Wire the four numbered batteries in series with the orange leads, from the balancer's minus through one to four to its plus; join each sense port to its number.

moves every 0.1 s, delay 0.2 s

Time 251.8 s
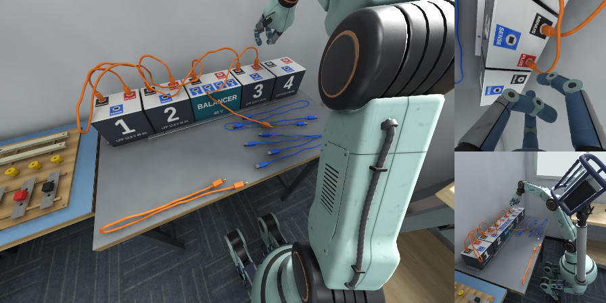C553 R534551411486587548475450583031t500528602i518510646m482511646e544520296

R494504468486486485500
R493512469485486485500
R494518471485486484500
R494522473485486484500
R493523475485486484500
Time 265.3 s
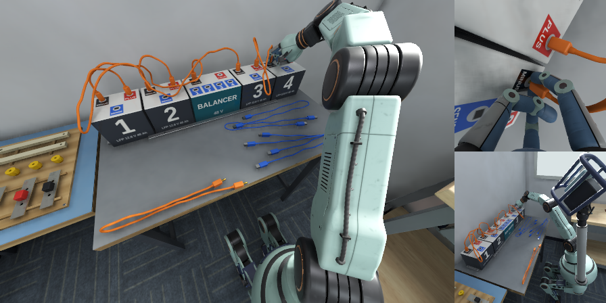C553 R548578433453570554474431568022t500528602i514501648m490511649e558535315

Ri497502499m503498498
Ri509505499m490506500
Ri509506499m491505499
Ri509505498m490505498
Ri512506500m486506501
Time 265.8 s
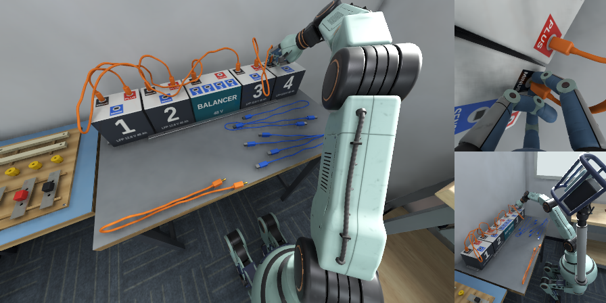C553 R548578433453570553474431568027t500528602i517503647m487513648e558535315

Ri505502501m483506503
R500500500i501500502m487502504
Ri497498502m498495503
Rm507490502
Rm507491502
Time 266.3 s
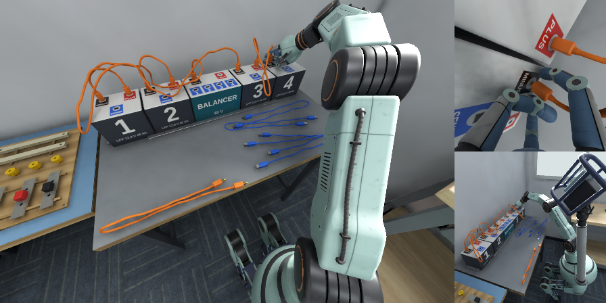C553 R548579433453571553474432568045t500528602i527508648m472521650e558535315

Rm510490500
Ri499500500m510491499
Ri503509498m496492497
Rm485495497
Rm483492497
Rm482490496
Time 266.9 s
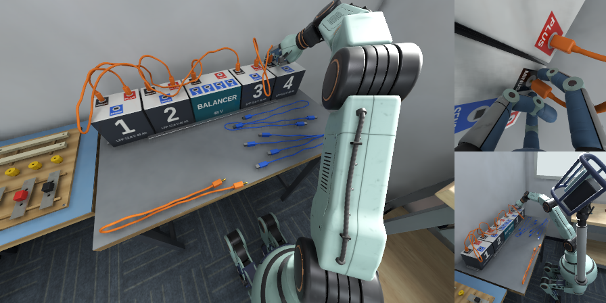C553 R549578433454570554474431568040t500528602i524508648m476519653e558535314

Rm482490495
Rm483491495
Rm490492495
Rm493492496
hold
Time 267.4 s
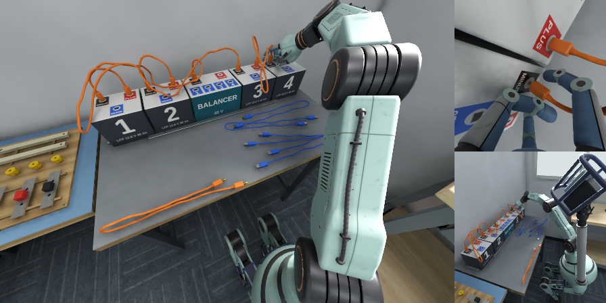C553 R548578433453570554473431567051t500528602i527516647m463517647e558535315

Rm494493498
Rm494493497
Rm493494497
Rm493494496
hold
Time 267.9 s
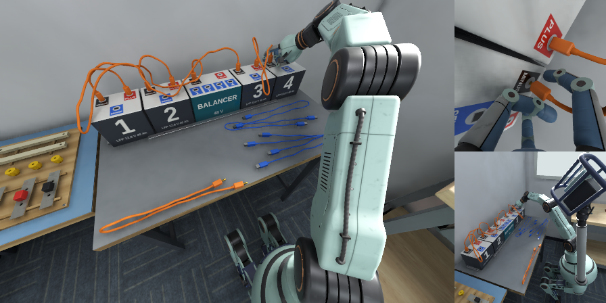C553 R548579433453570554473431567053t500528602i528516647m460515643e558535315

Rm494494496
R500498500498502498500m494494496
R499494500497505495500m494494496
R497488500497507493500m495497497
R497484500497508492500m498499498
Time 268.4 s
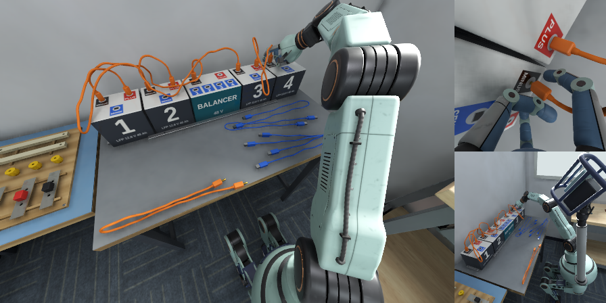C553 R548578433455572553473432569056t500528602i528516647m454511638e558535314

R497482500497509491500m499500499
R497483500497509490500
R497486499498507492500
R498490500498505495500
R499495500499503497500
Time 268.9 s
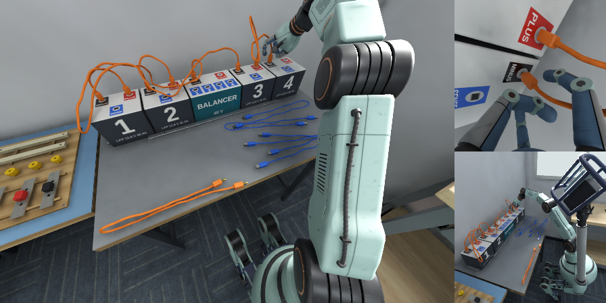C553 R548572433473579554474440575058t500528602i527515647m450507635e553533313

hold
hold
hold
hold
Ri499500500m500502502
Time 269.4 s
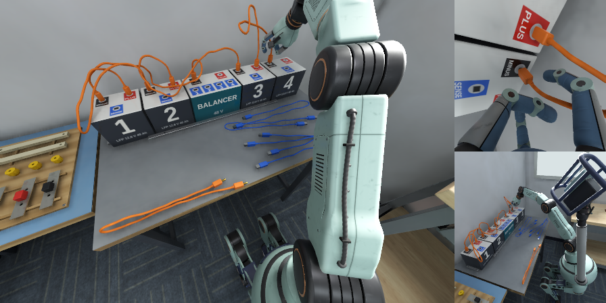C553 R547569433482582554475443578058t500528602i527515647m450507635e552534314

Ri488493502m518507508
Rm519509508
Ri487493501m518507507
Ri486493498m515500505
Rm513496504
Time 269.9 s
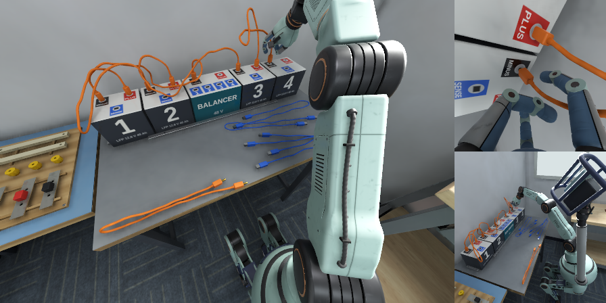C553 R547569433482582554475443578046t500528602i521511649m461514641e552534314

Ri493496498m512494503
Ri495497498m512493502
Ri494496497m513492500
Ri493495497m513492499
hold
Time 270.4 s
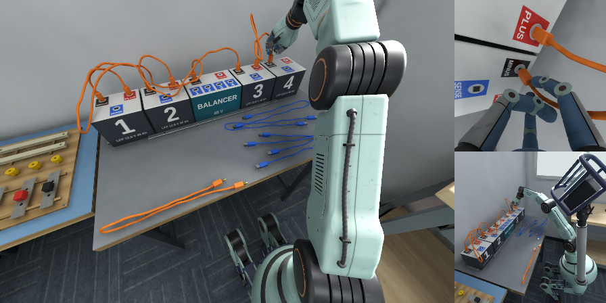C553 R547569433482582554475443578026t500528602i508505647m478513647e552534314

hold
Ri494498497m510496497
Ri494500496m514494494
Ri493502496m518493492
R500505501i491504495m520492490
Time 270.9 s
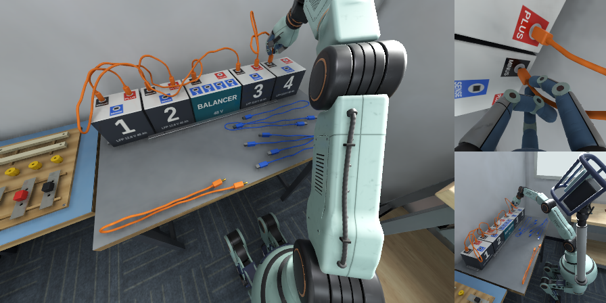C553 R547568433482582554475443578017t500528602i508502647m488506648e552534314

R500510500i489506495m520491488
R500513500i485507494m519489486
R501517501
R501520502
R501523502i491495500m498490499
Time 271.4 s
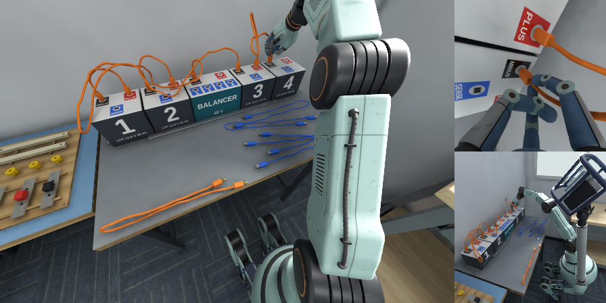C553 R547569433482581555475442577018t500528602i512505646m494508647e551533313

R501523503i489490499m497482497
Ri491487499m497476496
Ri493482498m502474493
Ri493479495m508472490
Ri494476492m510473489
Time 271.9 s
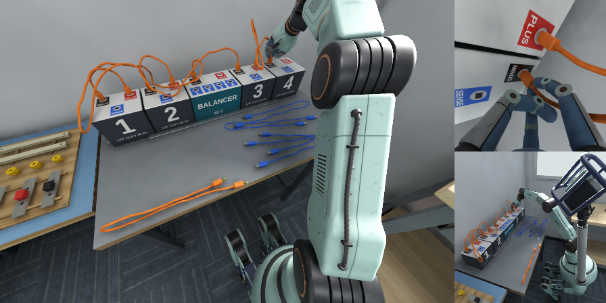C553 R547572433481580556475441577020t500528602i507509648m489508648e551531312

hold
R502518501
R502513500i503501497m510504496
R502508499i508505499m514507494
R502502499i510506499m517508492
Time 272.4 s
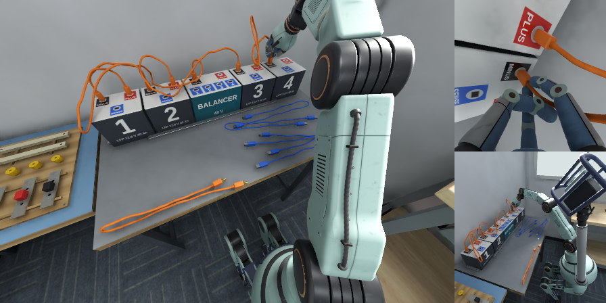C553 R547571434482580557475440576016t500528602i507503649m488501648e551532312

R499496500i503499497m517503491
R498495500i496494496m515498491
Ri493493496m512493493
Rm510489494
Rm508486495
